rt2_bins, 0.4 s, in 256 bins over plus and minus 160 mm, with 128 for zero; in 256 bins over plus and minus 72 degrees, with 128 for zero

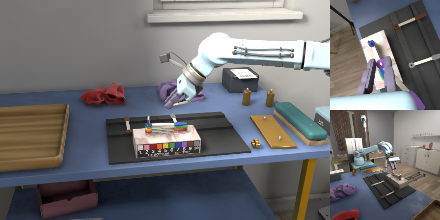R 783 110 144, 63 -11 -77, -17 -98 0, 19. Camera 960 1059 547, -16 -90 -41, -99 17 1

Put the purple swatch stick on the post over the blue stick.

0 149 142 128 128 129 101 209
